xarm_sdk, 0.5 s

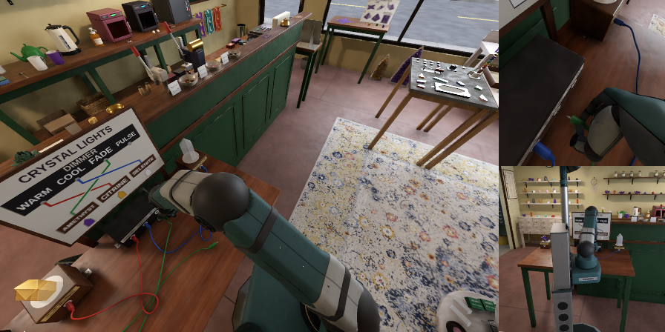R 201 611 850, -49 44 -75, 75 -23 -62, 2, tips 18 34 106, 18 56 108, 7 45 63. Base. Camera 13 193 1577, 60 16 -78, 25 -97 0
arm.set_servo_cartesian([200.8, 611.1, 850.0, -140.5, -12.4, 62.6])
arm.set_gripper_position(14)
arm.move_thumb(18.2, 33.8, 106.1)
arm.move_index(18.5, 55.9, 108.3)
arm.move_middle(6.7, 45.0, 63.2)
base.move(0.0, 0.0, 0.0)

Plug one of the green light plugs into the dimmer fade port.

arm.set_servo_cartesian([205.0, 624.6, 850.6, -140.5, -12.5, 62.3])
arm.set_gripper_position(0)
arm.move_thumb(17.9, 35.4, 105.2)
arm.move_index(19.2, 50.7, 105.1)
arm.move_middle(6.6, 45.0, 63.3)
base.move(-0.1, 0.0, 0.0)
